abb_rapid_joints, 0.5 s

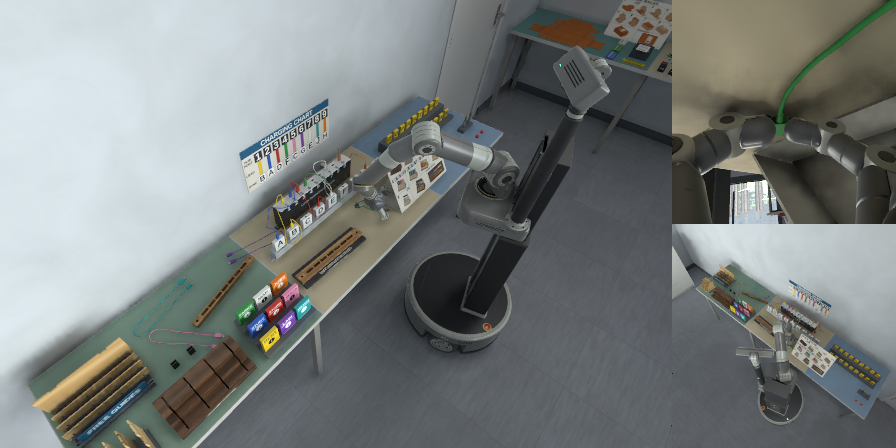R joints -33 56 -19 98 -18 63 59, 497 70 10, -32 -40 -86, 57 -81 16, 6, tips 0 -19 158, 30 112 167, 0 10 160, -30 110 168. Torso joints 797. Base. Camera 175 1356 1442, 27 -59 -76, -91 -41 0
MoveAbsJ [-33.2,56.2,-18.5,97.8,-17.5,63.4,59.5], vmax, fine, tool0;
g_MoveTo 5.9;
Set_thumb [0.0,-18.9,157.5];
Set_index [30.3,111.7,167.2];
Set_middle [0.0,10.3,159.7];
Set_ring [-30.3,109.6,168.4];
Set_torso [796.9];
Set_base [0.0,0.0,0.0];

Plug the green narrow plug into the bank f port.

MoveAbsJ [-32.3,60.2,-16.9,86.5,-14.4,74.0,61.6], vmax, fine, tool0;
g_MoveTo 0.0;
Set_thumb [0.0,-10.2,153.6];
Set_index [30.3,101.2,173.3];
Set_middle [0.0,-3.2,152.3];
Set_ring [-30.3,98.7,175.0];
